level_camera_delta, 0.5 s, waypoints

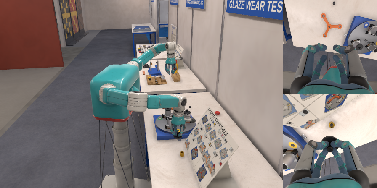R 187 754 1174, -1 100 -1, -95 -1 -32, 11, tips 0 -12 121, 12 0 121, 0 12 120, -12 0 121. L 214 564 1785, 0 100 1, 86 0 -52, 28, tips 0 20 123, 20 0 123, 0 -21 123, -21 0 123. Base. Camera 897, -2 38 92, 100 4 0

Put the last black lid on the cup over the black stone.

R488472670501500500489t500508496i487500493m500488493r514500493 L500500500500500500501t500500500i500500500m500500500r500500500 B500500500
